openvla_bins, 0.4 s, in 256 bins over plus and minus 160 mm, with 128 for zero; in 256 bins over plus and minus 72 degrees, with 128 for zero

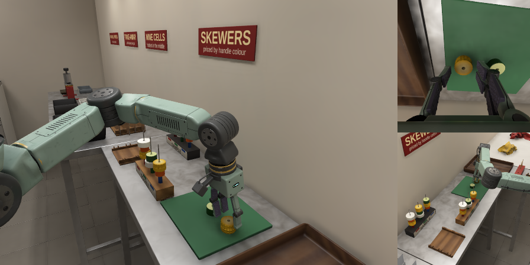R 78 214 671, 14 89 44, -56 -29 77, 54. Camera 489, 0 -94 -35

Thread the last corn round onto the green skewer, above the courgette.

128 139 132 128 128 128 116
